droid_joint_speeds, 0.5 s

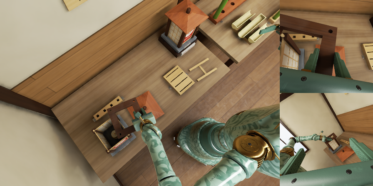R joints 46 52 -18 123 -75 61 -26, 393 -124 568, 15 99 -7, 92 -17 -35, 110. L joints 57 104 -81 113 -112 21 14, 405 531 281, 71 -3 -71, -4 -100 0, 36. Torso joints 447. Base. Camera 248 607 1215, 26 -13 -96, -44 -90 1

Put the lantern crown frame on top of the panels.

[0.00, 0.00, 0.00, 0.00, 0.00, 0.00, 0.00, 0.00, -0.08, 0.01, 0.02, -0.48, 0.50, -0.09, -0.26, 0.77, 0.000, 0.000, 0.000, 0.000]
